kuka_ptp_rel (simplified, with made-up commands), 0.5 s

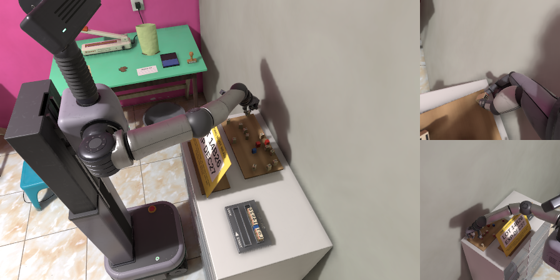R joints 93 -5 62 50 92 38 -148, 621 151 46, 0 0 -100, 86 51 -1, 4, tips 13 27 104, 13 51 105, 6 37 58, -8 34 51. Torso joints 813. Base. Camera 264 -672 899, 14 63 -76, 97 -23 -2

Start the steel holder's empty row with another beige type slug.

PTP_REL {A1 15.27, A2 7.94, A3 -9.79, A4 24.85, A5 -12.16, A6 9.49, A7 47.18}
GRIP(0.0)
SET_middle({middle_x 0.0, middle_y 0.1, middle_z -2.9})
SET_ring({ring_x 0.0, ring_y 0.0, ring_z -1.3})
